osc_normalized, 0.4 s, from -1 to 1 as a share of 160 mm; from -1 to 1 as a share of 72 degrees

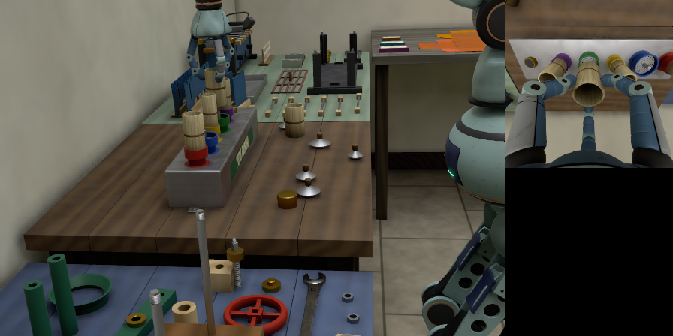R 605 -39 1023, 0 0 -100, 50 87 0, 41, tips 0 -29 146, 25 14 145, -24 14 146. Base. Camera 252 1434 1352, 17 -92 -35, -98 -16 -6

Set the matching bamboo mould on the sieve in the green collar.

[-0.002, 0.002, -0.165, 0.000, 0.000, 0.000, 0.63, 0.000, 0.000, 0.000, 0.000, 0.000, 0.000, 0.000, 0.000, 0.000, 0.000, 0.000, 0.000]
